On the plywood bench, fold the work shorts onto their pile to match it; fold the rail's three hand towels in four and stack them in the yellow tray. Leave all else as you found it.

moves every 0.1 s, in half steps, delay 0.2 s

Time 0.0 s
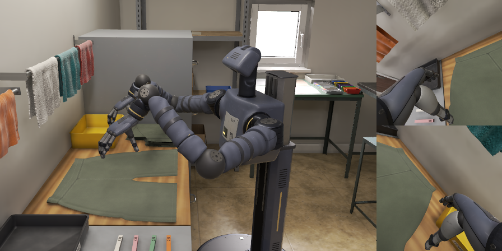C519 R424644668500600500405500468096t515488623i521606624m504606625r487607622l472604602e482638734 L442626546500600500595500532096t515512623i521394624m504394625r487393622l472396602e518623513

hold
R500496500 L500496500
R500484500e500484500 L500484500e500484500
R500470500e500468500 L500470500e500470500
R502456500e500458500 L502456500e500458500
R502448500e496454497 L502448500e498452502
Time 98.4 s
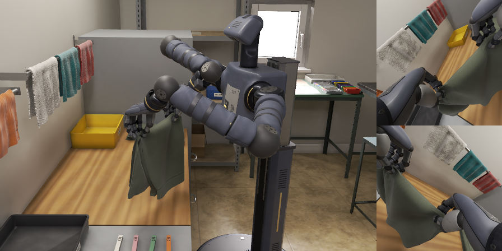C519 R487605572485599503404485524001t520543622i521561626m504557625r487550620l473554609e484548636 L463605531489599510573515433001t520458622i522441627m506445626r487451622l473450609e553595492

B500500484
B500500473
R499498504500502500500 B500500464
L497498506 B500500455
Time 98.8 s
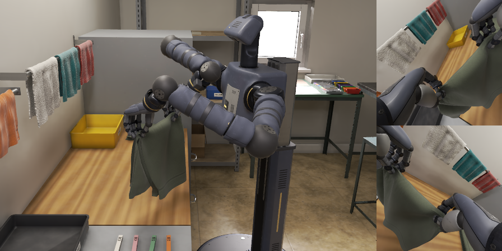C519 R486605575485599504405484527001t520543622i521561626m504557625r487550620l473554609e484548639 L460605534489599511571515431001t520458622i522441627m506445626r487451622l473450609e548595493

R499498504 B500500447
B500500440
B500500434
B500500428
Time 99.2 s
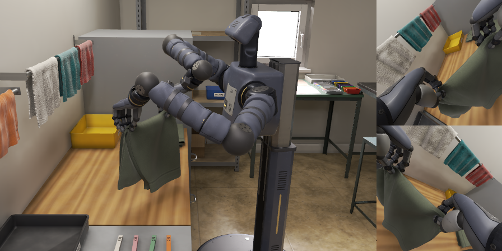C519 R479605588486599506410484540001t520543622i521561626m504557625r487550620l473554609e486548653 L448605551491599512561515422000t521458622i522441627m506445626r487451622l473450609e527595499

L499500504 B500500423
B500500420
B500500418
R502500502 B500500418
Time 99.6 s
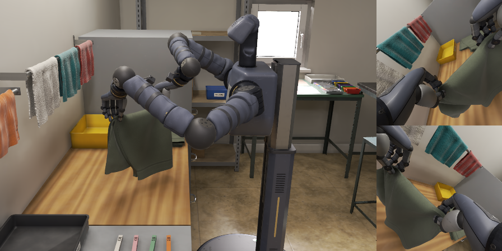C519 R472605607487599509419484556001t520543622i521561626m504557625r487550620l473554609e491548667 L435605577493599513545515412000t521458622i522441627m506445626r487451622l473450609e506595509

B500500418
B500500420
B500500422
B500500426
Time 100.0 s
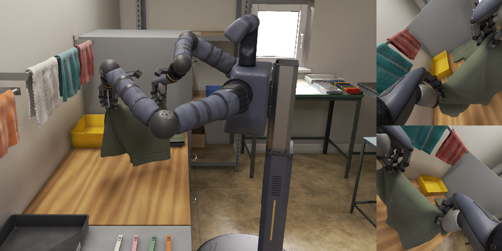C519 R469605636490599512437484576001t520543622i521562626m504557625r487550620l473554609e506549690 L425605617497599515520515403000t522458622i522441627m506445625r487451622l473450609e472595535

Ri499473488 B500500432
Lm499512494 B500500439
B500500446
R500498498 L501498496 B500500454
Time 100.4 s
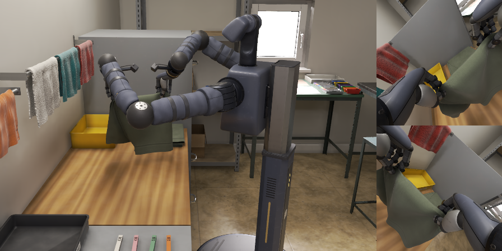C519 R473605658493599514455485588000t520544622i520562626m504557625r487550620l473554609e519549703 L426605649500599515499515401000t522458622i522441627m506446625r487451622l473450609e455595558

R500498498 B500500462
B500500472
B500500482
R501498496 L501498496 B500500492
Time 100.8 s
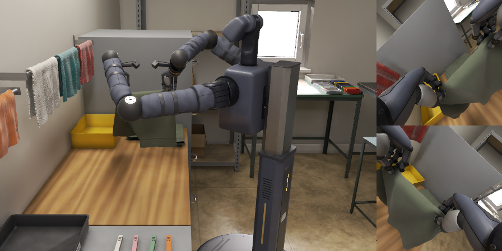C519 R477605671494599514467485593000t520544622i519562626m504557624r488550620l473554609e528549709 L429605668502599515486515402000t522458622i522441627m505446625r487451622l473450609e447595572

hold
hold
hold
hold
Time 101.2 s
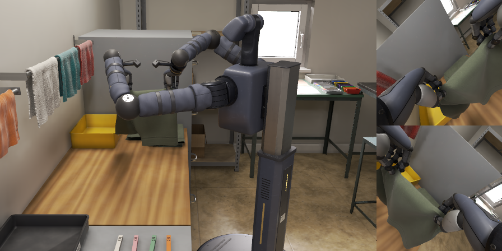C519 R478605673495599515469484594000t520544622i519562626m504557624r488550620l473554609e529549710 L430605671502599515484515402000t522458622i522441627m505446625r487451622l473450609e447595574

hold
hold
hold
hold
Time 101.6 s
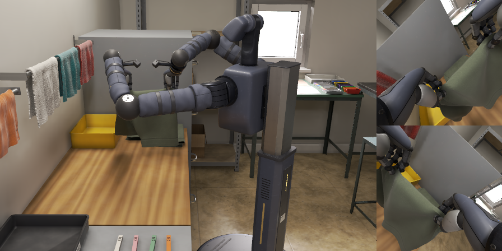C519 R478605673495599515469484594000t520544622i519562626m504557624r488550620l473554609e529549709 L430605671502599515484515402000t522458622i522441627m505446625r487451622l473450609e447595574

hold
hold
hold
hold
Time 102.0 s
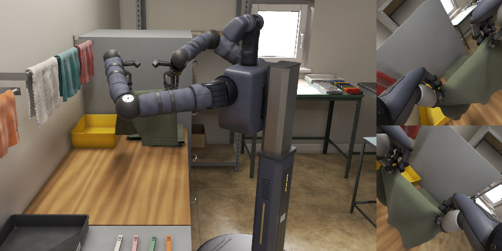C519 R478605673495599515469484594000t520544622i519562626m504557624r488550620l473554609e529549709 L430605671502599515484515402000t522458622i522441627m505446625r487451622l473450609e447595574

hold
hold
hold
hold
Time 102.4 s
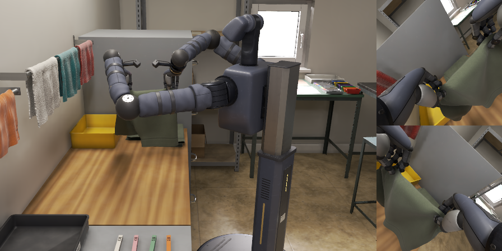C519 R478605672495599515469484594000t520544622i519562626m504557624r488550620l473554609e529549709 L430605670502599515484515402000t522458622i522441627m505446625r487451622l473450609e447595574

hold
hold
hold
hold
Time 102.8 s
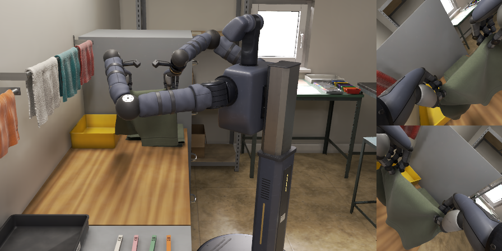C519 R478605673495599515469484594000t520544622i519562626m504557624r488550620l473554609e529549709 L430605671502599515484515402000t522458622i522441627m505446625r487451622l473450609e447595574

hold
hold
hold
hold
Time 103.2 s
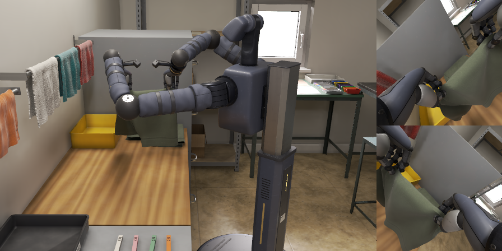C519 R478605673495599515469484594000t520544622i519562626m504557624r488550620l473554609e529549709 L430605671502599515484515402000t522458622i522441627m505446625r487451622l473450609e447595574

hold
hold
hold
hold
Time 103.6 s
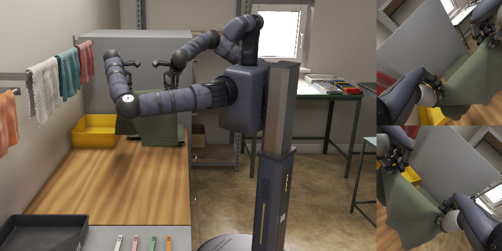C519 R478605673495599515469484594000t520544622i519562626m504557624r488550620l473554609e529549709 L430605671502599515484515402000t522458622i522441627m505446625r487451622l473450609e447595574

hold
hold
hold
hold
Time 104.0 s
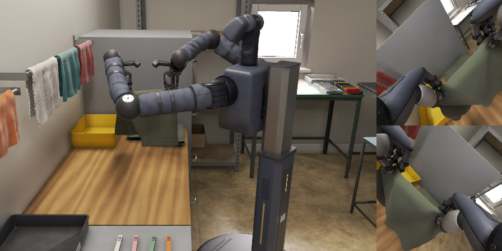C519 R478605673495599515469484594000t520544622i519562626m504557624r488550620l473554609e529549709 L430605671502599515484515402000t522458622i522441627m505446625r487451622l473450609e447595574

R507504505e505494505 L509504507
R516508512e511488510 L516508514
R525514522500502500500e513492520 L525514526500502500500
R530518529 L530518532
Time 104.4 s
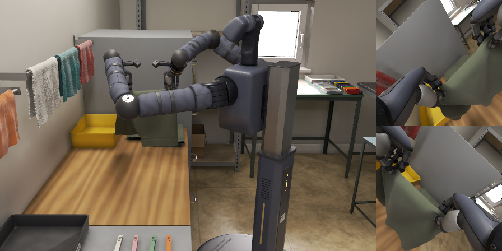C519 R479606673495599515469484594000t520544622i519562626m504557624r488550620l473554609e530547710 L431606671502599515484515402000t522458622i522441627m505446625r487451622l473450609e446595574

R528522532500504500500 L529522536500504500500
R522524533 L521522535
R514526532 L513524534502502500500
R507528533502500498500 L507526533504500501500
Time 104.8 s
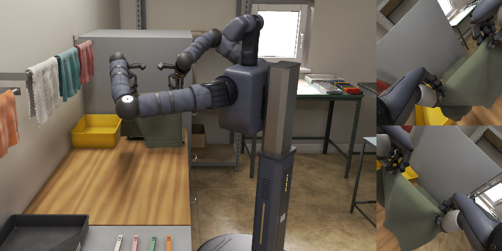C519 R484609678495599515470484594000t520544622i519562626m504557624r488550620l473554609e532548715 L436609677503599515482515403000t522458622i522441627m505446625r487451622l473450609e446597577

R505528535 L505530535504500499500
R503528535504502501500 L503532535
R503532535e500524526 L503532537504500501500
R503532537504500503500e499538534 L501532536504500501500
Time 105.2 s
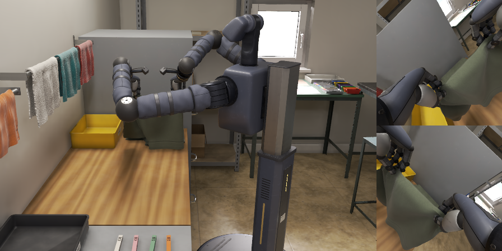C519 R486616687495599516471483594000t520544622i519562626m504557624r488550620l473554609e534551722 L438616686503599517482517403000t522458622i522441627m505447625r487451622l473450609e445601583

R503532539e503532533 L501532536504500499500
R501532538504500501500e508508517 L501530538504500499500
R501530536504500501500e511486506 L501530538504500501500
R501528536506500503500e512478500 L501528536504500501500
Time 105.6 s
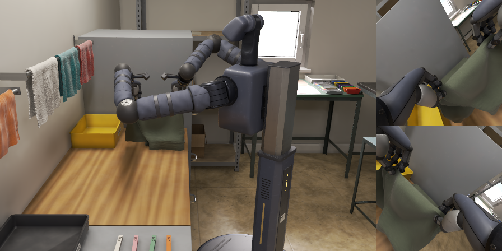C519 R486623695494598518471481594000t520544622i519562626m504557624r488550620l473554609e534556728 L438623694504598519482520404000t522458622i522441627m505447625r487451622l473450609e445605588

R501524538e511488506 L501526536506500499500
R500524540506500501500 L500526540506500499500
R500524542506500501500 L498526542506500499500i497528487
R500526542506500501500 L498524542
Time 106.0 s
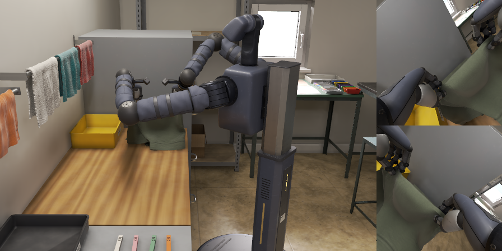C519 R486629703493597522471477593000t520544622i519562626m504557624r488550620l473554609e537554730 L438629702505597523482523404000t522458622i522441627m505447625r487451622l473450609e445608595

R500524540506502503500 L500524540506500499500
R501524538506502503500e507520523 L500524540r500501500
R501526538506500501500e507524525 L501526538506500501500
R500528540506502501500 L501526538506498501500
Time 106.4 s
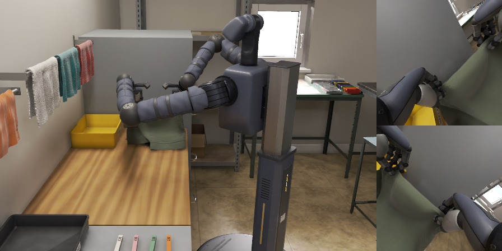C519 R486635712492596526472473592000t520544622i519562626m504557625r488550620l473554609e538557734 L438635711506596526482527405000t522458622i522441627m505447625r487451622l473450609e446612602

R500528540506502503500 L501528538508498499500
R501528538506504503500 L499528538508498499500
R501528536508504503500 L499528538506498499500
R499528536508504503500 L499528538506498499500
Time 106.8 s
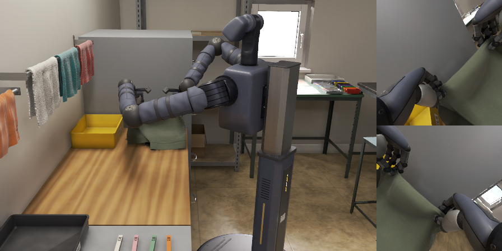C519 R486641721491595530473469591000t520544622i519561626m504557624r488550620l473554609e539562737 L438641720506595531483531407000t522458622i522441627m505447625r487452622l473450609e447616608

R499530538508504501500 L499530536508498499500
R499530538506504501500e502530514 L501530536508498499500
R499530536506504503500e505542521 L501530536508498499500e512514528
R501532535508504503500e507546523 L501532535506498499500
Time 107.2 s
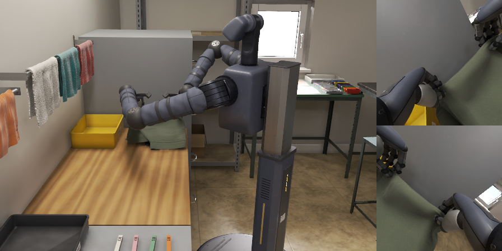C519 R486647729491593535476464590000t520544622i519561626m504557624r488550620l473554609e539567740 L438647728506593536484536408000t522458622i522441627m505447625r487452622l473450609e450620614

R501534535508504503500e504544517 L499534534506498499500
R499534532508504501500e504542515 L499534532508496499500
R500534530510504501500e504548515 L500534530510496499500
R500536530510504503500e504546513 L500538528510496499500
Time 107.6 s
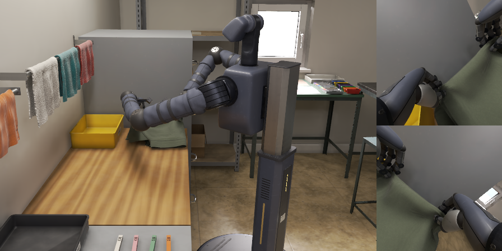C519 R486653736490592539479460589000t520545622i519561626m504557625r488550620l473554609e540574743 L438653735507592539486540409000t522458622i522441627m505447625r487452622l473450609e452623619

R500538530510504503500e503546508 L500538530510496499500
R500538528510502503500e505548509 L500538528508498499500
R501532522508502501500e505544509 L501530522508498499500t499467481
R502522516506502501500e505534505 L500522516e513512510
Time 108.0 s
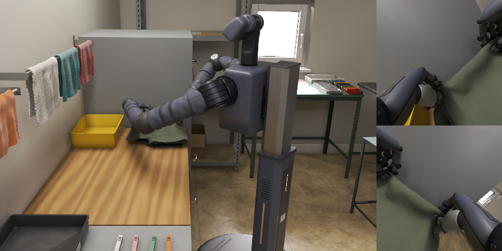C519 R485662743490588546482453586000t520545622i519561626m504557625r488550620l473554609e540587746 L438662742506588547489547413000t522457622i522441627m505446625r487452622l473450609e458630626

R501512506 L501512508e509506509
hold
Lt499467481
hold
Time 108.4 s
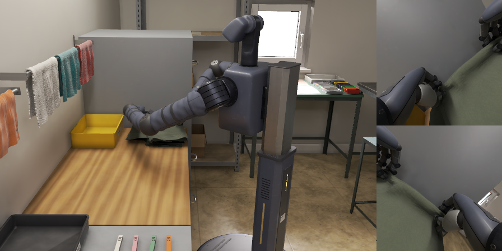C519 R485666746490587549483450585000t520545622i519561626m504557625r487550620l473554609e541591746 L438666745506587549489550414000t522457622i522440627m505446625r487452622l473450609e461631629

hold
hold
R500500502 Li497530487m500512494
hold
Ll500501500
R500502502 Lt499466480i497530486m499513493r500501500
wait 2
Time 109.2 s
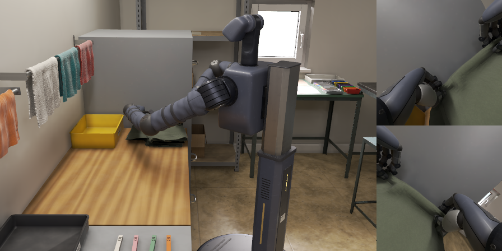C519 R485666746490587549483450585000t520545622i519561626m504557625r487550620l473554609e541591746 L438666745506587549489550414000t522457622i522440627m506446626r487452622l472450609e461631629

Li497531486
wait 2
Lt499466480
R500500502 L498502502502500500500
R497502504500502500500 L497502504
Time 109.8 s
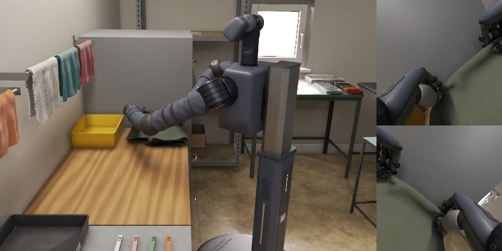C519 R485666746490587549483450585000t520545622i519561626m504557625r487550620l473554609e541591746 L438666745506587549489550414000t522456622i521440628m501449625r487453622l472451609e461631629

R495504505502504500500 L495504507502502500500t499466480
R493504505502504500500 L493504509
R493506505502504500500 L492506511502502500500
R493506505502504500500 L493504509502502500500
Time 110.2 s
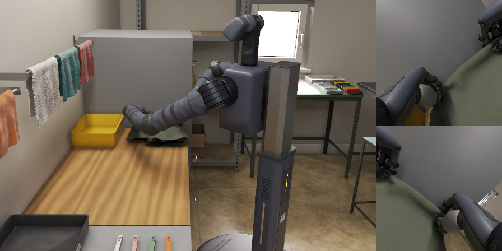C519 R485666747491586550485449585000t519545622i519561626m504557625r487550620l473554609e540592746 L437666746506586550489551415000t522456622i521439628m501449625r487453622l472451609e462631631

R493506505502504500500 L493506509502502500500
R493506505502504502500 L492506511502502500500
R493506505502504502500 L492506511502502498500
R493506505502504500500 L492506511502502498500i497533485
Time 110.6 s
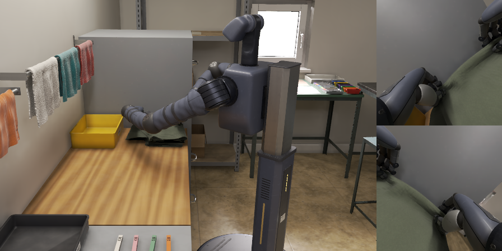C519 R483667748492585551488448585000t519545622i519562626m504557625r487550620l473554609e539593744 L435667748507585551487552416000t523455622i521439628m501449625r487453622l472451609e463631635

R493506505 L493506509502502500500
R493506505502502500500 L495506509502502500500
hold
R497504504500502500500
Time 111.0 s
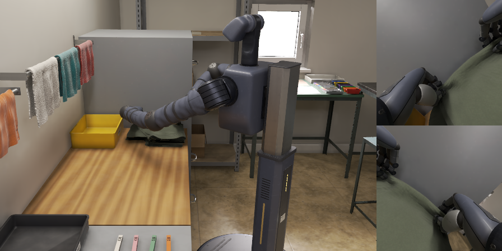C519 R482668748493585553489447584000t519545622i519562626m504557625r487550620l473554609e538595743 L434668750509585553486553417000t523455622i522439628m501449625r487453622l472451609e465629639

hold
hold
L500502502
hold
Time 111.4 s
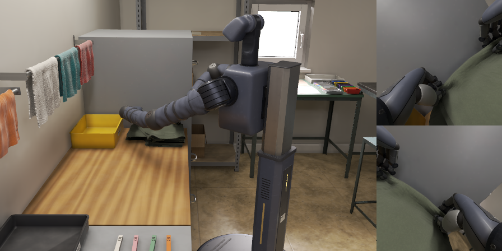C519 R482668749493585553490447584000t519545622i519562626m504557625r487550620l473554609e538595743 L434668750509584553486554417000t523455622i522439628m501449625r487453622l472451609e465629640

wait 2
Rt501529484i501475490m500490496 Li497532486m503511495
Rt500522489i501479492m500492497r501499500 L498504502t497476487i497527489m503507496r500498500l500498500
Rt498516493i500482494m500493498 Lt494493498i499515495m502501499r500493500l500496500
Rt496511496i498484495m501494498r501500500l500499500 Lt492506502i498507497m502496500r500492500l500493500
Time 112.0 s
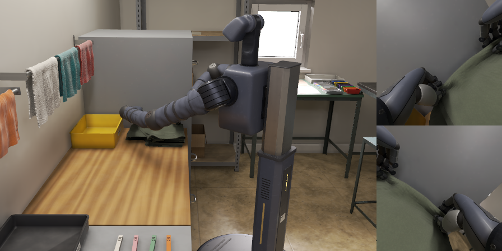C519 R482668749493585553490447584000t521545622i522562627m504558625r487551620l473554609e538595743 L434668750509584553486553417000t523455622i522439628m501449625r487453622l472451609e465629639

Rt496507498i500486496m501496498 L500506502t490507502i497506497m501496500r500493500
Rt496505498i500488496 Lt489508502i498508497m502497500l500494500
Rt496503499i500489497m500497499r499500500 Lt490509501i499505496m501496499r500495500l500494500
R500502502t496501500i500491497m500497499r499502500l500502500 L496504499t490509501
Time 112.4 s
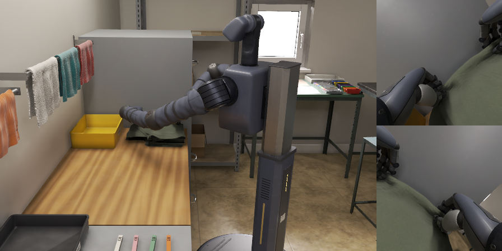C519 R482668749493585553490447584001t520544623i520562627m504558626r488552621l473553609e538595743 L434668750509584553486554417003t520459624i521439627m503444626r487445622l473444609e465629640

R500502500t495494501i500495498m500501499r499506500l500506500 L494504497t491510501i500502497m500496499r500496500l500496500
R500502500t495489501i500499498m500503499r500509500l500507500 L495502495t492511500i500500498m500497500r500496500l500496500
R500500498t495490501i500498498m500502499r500506500l500507500 L497502494t495513500i500496499m500496500r500495500l500494500
R500498498t495485502i500503499m500506500r500507500l500508500 L499500494t497514500i500495500m500497500r500495500
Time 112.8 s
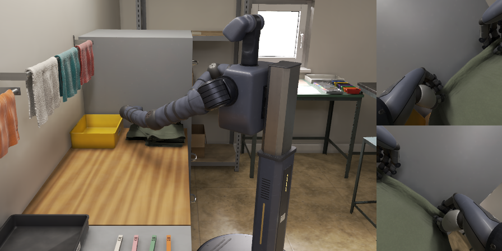C519 R482668749493585553490447584004t520542623i521562627m504559626r487557621l473557609e538595743 L434667750509584553486554417009t513465624i521442624m504439625r487440622l473438609e465629639

R501496496t495486502m500504500l500507500 L499498492t499515501i500492501m500495501r500494500l500494500
R501492494t496483501i501506499m500506500r500506500l500508500 L499496492t500513501i500494502
R501484492t497484501i501505500l500505500 L499490492t501511501m500497500
R501464492t498487501i500502500 L499468490t502508501
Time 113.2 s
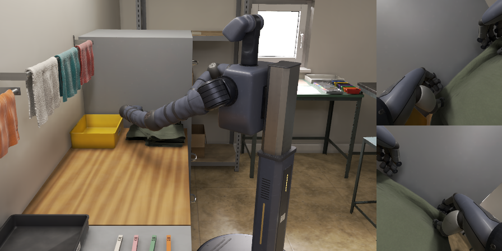C519 R482667748493585553490447584018t515532624i521565625m504565625r487565621l473566609e538594743 L434666749509584553486554417025t511474623i521435624m504434625r487434622l473432609e464630637

R501442492 L500446488t502505501
R501434490500496500500t502507500m500498500r500496500l500496500e509452507 L500436486498498500500t503499500e486494482
R500440488498490500500t503521497i500495499m501496499e509450507 L500440484498494500500t502493500e471480464
R498448486498486498500t502506500i500499500m501500500r500501500l500501500 L501450480496490499500t502491500
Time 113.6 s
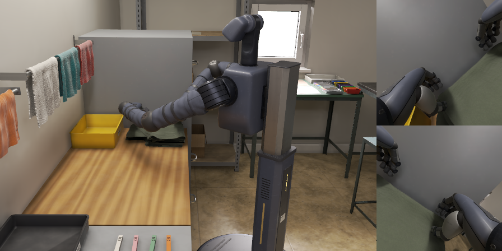C519 R482658747493585552490447584035t513517625i521568625m504568625r487568621l472570609e540587745 L434658747509585553486553417036t513483625i521432625m504433625r487432622l473430609e461629632

R496452483496482497500t501500500 L498460471494486499500
R491452481496480497500i500502501 L497460467496486499500
R491454481496480499500 L495462461496486499500
R487458476496480499500m499500500 L494464457496486499500
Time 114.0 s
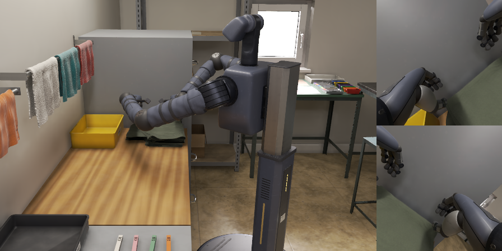C519 R481647743488586550480449584024t515527624i521566625m505567625r487567621l472569609e543578747 L433648742504586550493550414027t515474625i521432625m504432625r487432622l473430609e453623622

R484458473498480498500e510460499 L493464451496484499500
R482462473498480498500e505466495 L490468444494484499500
R478464469496480499500e506470497 L488470440494486499500
R476468466496480499500 L487472434494486499500
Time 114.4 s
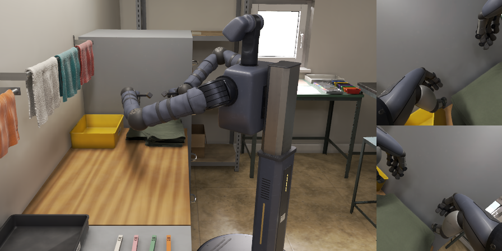C519 R478637738482587546467451581026t515526624i521567626m504567625r487568621l472570609e545571747 L432640732499588548503548412027t515474624i521432625m504432625r487432622l473430609e449619610

R474470466496480497500 L486476429494484499500
R471474464496480497500 L483480423496484499500
R467476461496480499500 L481484419496486499500e498482425
R466482457496480499500 L480486412494486499500e501476421
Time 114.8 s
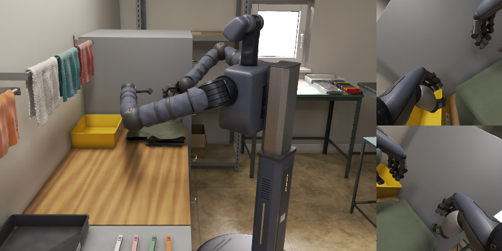C519 R472631731477589540455454576026t515526624i521567626m504567625r487568621l472570609e545567746 L429635718494590544513544411027t515474624i521432625m504432625r487432622l473430609e447615595

R466486457498480500500 L480488410494486499500
R473492464498484500500e488494486 L484494425496488499500
R480494473498488500500e491494489 L488498444496492499500
R488498486e495496493 L494500471
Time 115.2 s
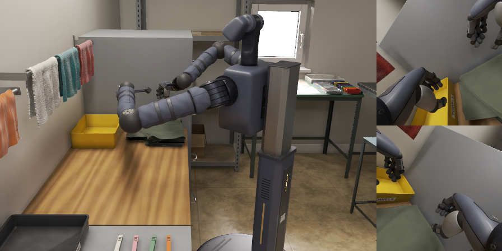C519 R465627722473590535444456570026t515526624i521567626m504567625r487568621l472570609e543565743 L424632699489591540522542412027t515474624i521432625m504433625r487432622l473430609e448611579

R496500497
hold
hold
B500500501
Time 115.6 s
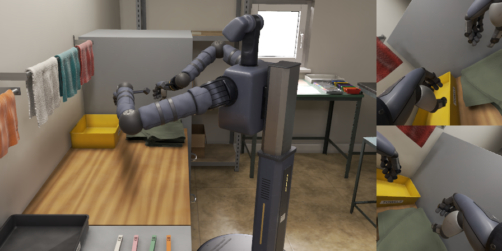C519 R463627719472590533441456568026t515526624i521567626m504567625r487568621l472570609e542565742 L423632693489591539525540412027t515474624i521432625m504432625r487432622l473430609e448610576

B500500508
B500500522
R498500498 L498500498 B500500539
B500500554
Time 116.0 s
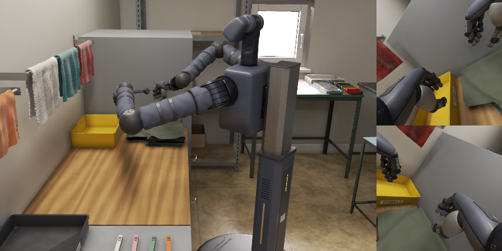C519 R462627718471590533440456567026t515526624i521567626m504567625r487568621l472570609e539565741 L422632692488592538526540412027t515474624i521432625m504432625r487432622l473430609e450610573

L499500494 B500500564
R499500496 L501500494 B500500570
B500500571
L500498500500498500500 B500500569
